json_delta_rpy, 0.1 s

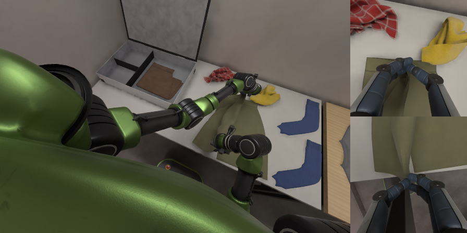R 309 -106 149, 10 -8 -99, 0 -100 8, 0, tips 0 -5 145, 12 7 147, -12 4 145. L 746 -167 97, 50 -7 -86, 0 -100 8, 0, tips 0 0 143, 12 0 145, -12 -11 145. Base. Head 26 64. Camera 89 25 797, 39 19 -90, 44 -90 0

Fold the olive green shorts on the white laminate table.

{"left": {"position": {"x": 0.0, "y": 0.5, "z": 0.1}}, "base": {"forward": 0.0, "left": -1.1, "turn_left": 0.0}}
